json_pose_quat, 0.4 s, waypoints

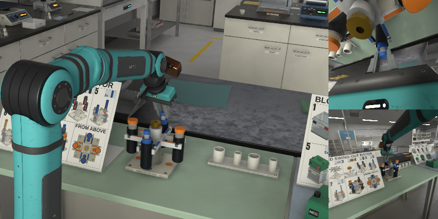R 662 -300 958, 38 -25 -89, 53 85 -1, 21. Camera -808 -219 1570, 92 -5 -38, -3 -100 6
{"arm": {"position": [0.662, -0.300, 0.958], "rotation": [0.225, 0.266, 0.935, -0.067], "gripper": 0.021}}

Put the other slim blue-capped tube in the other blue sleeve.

{"arm": {"rotation": [0.225, 0.267, 0.935, -0.063], "gripper": 0.038}}
